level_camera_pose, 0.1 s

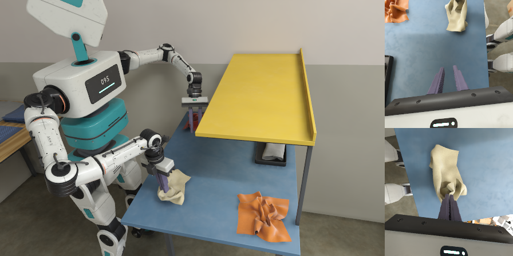R -178 774 816, 5 100 8, 83 0 -56, 2. L -45 726 1165, -5 90 -43, -99 -1 11, 28. Base. Camera 841, -4 52 85, 100 9 0
R455693454505600508583500444002 L489681541495590457401499511028 B500500500

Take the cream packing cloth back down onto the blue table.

R453697451503600505583500444000
